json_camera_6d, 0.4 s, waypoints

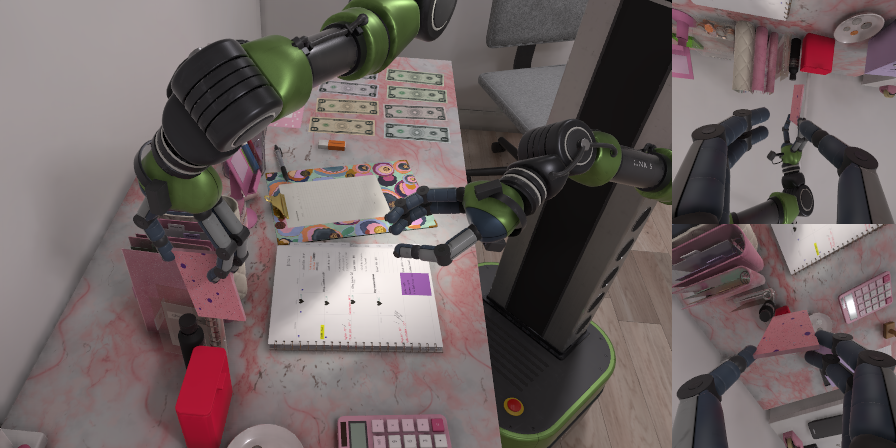R -164 40 672, -1 76 65, 94 24 -26, 56, tips 0 -37 145, 12 41 147, -12 30 146. L 86 14 744, -95 28 15, 9 69 -72, 33, tips 0 26 145, 12 -24 147, -12 -24 147. Camera 773, 4 -73 -69
{"right": {"position": [-0.164, 0.040, 0.672], "rotation": [0.350, -0.606, 0.714, 0.937, 0.236, -0.259], "gripper": 0.056, "thumb": [0.000, -0.037, 0.145], "index": [0.012, 0.041, 0.147], "middle": [-0.012, 0.030, 0.146]}, "left": {"position": [0.086, 0.014, 0.744], "rotation": [0.306, 0.669, 0.677, 0.089, 0.688, -0.720], "gripper": 0.033, "thumb": [0.000, 0.026, 0.145], "index": [0.012, -0.024, 0.147], "middle": [-0.012, -0.024, 0.147]}}

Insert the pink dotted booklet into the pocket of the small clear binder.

{"right": {"position": [-0.227, 0.013, 0.716], "rotation": [0.359, -0.614, 0.703, 0.933, 0.230, -0.275], "gripper": 0.041, "thumb": [0.000, -0.030, 0.144], "index": [0.012, 0.029, 0.146], "middle": [-0.012, 0.030, 0.145]}, "left": {"position": [0.086, 0.014, 0.745], "rotation": [0.306, 0.669, 0.677, 0.089, 0.688, -0.720], "gripper": 0.032, "thumb": [0.000, 0.025, 0.145], "index": [0.012, -0.024, 0.146], "middle": [-0.012, -0.024, 0.146]}}
